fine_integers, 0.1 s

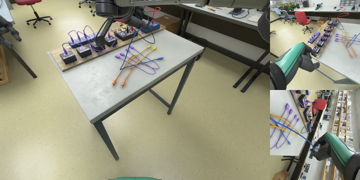R 637 -42 207, 31 -78 -55, 92 38 -2, 1, tips 15 35 123, 16 58 125, 7 45 63, -10 43 57, -22 42 51. L 523 384 212, 0 -46 -89, -100 1 -1, 13, tips 15 -27 124, 15 -66 125, 6 -43 74, -10 -40 66, -21 -39 59. Base. Head 0 40. Camera 161 0 402, 64 0 -77, 0 -100 0
63669,-4177,20742,12336,18616,-6865,132,1454,3510,12314,1625,5808,12474,671,4475,6319,-986,4280,5674,-2186,4190,5126,52269,38386,21179,19413,-19683,4818,1282,1476,-2698,12428,1519,-6637,12530,630,-4324,7405,-975,-4027,6602,-2146,-3874,5936,0,0,0,5,6966

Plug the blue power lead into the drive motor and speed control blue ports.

63701,-4032,20996,12252,18622,-6787,0,1538,3890,12183,1715,5331,12336,669,4479,6339,-993,4288,5683,-2149,4189,5126,52254,38393,21197,19415,-19684,4823,1277,1474,-2709,12428,1505,-6640,12527,665,-4312,7324,-976,-4032,6617,-2098,-3959,5903,-4,8,-1,31,6955
